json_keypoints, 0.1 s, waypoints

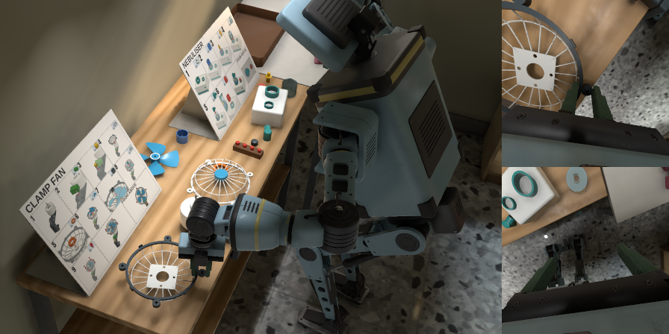R 292 -220 226, 0 0 -100, 0 -100 0, 110. L 233 679 67, 1 0 -100, -88 -47 -1, 24. Base. Camera -255 1461 1303, 32 -66 -68, -86 -50 8
{"right": {"points": [291.6, -220.2, 345.8, 291.6, -155.2, 225.8, 291.6, -285.2, 225.8]}, "left": {"points": [232.6, 678.2, 187.0, 213.9, 668.1, 66.8, 253.0, 689.2, 67.2]}, "base": [0.0, 0.0, 0.000]}

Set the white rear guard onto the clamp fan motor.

{"right": {"points": [291.1, -220.4, 345.6, 291.1, -155.4, 225.6, 291.1, -285.4, 225.6]}, "left": {"points": [237.0, 655.0, 225.0, 228.6, 650.9, 104.9, 246.1, 660.9, 105.1]}, "base": [0.0, 0.4, 0.001]}
